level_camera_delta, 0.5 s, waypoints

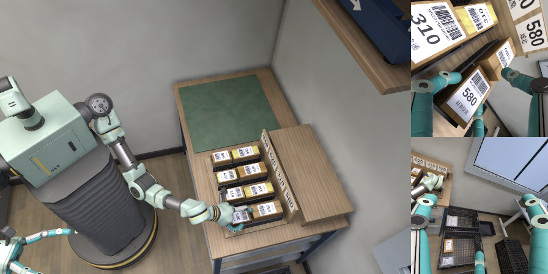R -400 834 165, 93 35 -11, -13 5 -99, 142, tips 0 -82 147, 71 41 147, -71 41 147. L 144 1221 430, 75 63 18, 61 -77 15, 69, tips 0 48 146, 32 -24 145, -33 -23 145. Base. Camera 1317, -1 83 56, 100 1 0

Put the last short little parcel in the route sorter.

R500500500500500500500m500500500 L498502500500500501512t500500500i509493502m496493501 B500500500
